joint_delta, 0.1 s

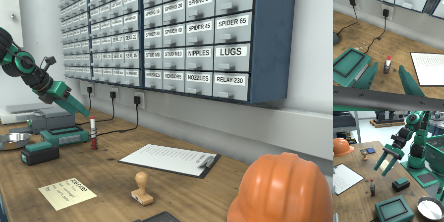R joints -38 -10 -1 138 14 3 10, 712 178 164, 71 26 -65, 34 -94 0, 64. Camera 385 -789 347, 60 78 -18, 79 -61 0

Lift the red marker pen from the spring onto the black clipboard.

R501505498501497490500500
